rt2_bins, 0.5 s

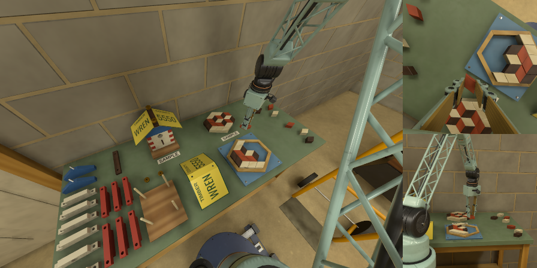R 667 318 91, 2 1 -100, -100 9 -2, 33. Base. Camera 45 251 671, 54 34 -77, 53 -85 0

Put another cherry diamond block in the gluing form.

0 68 83 127 130 128 61 221 128 128 128
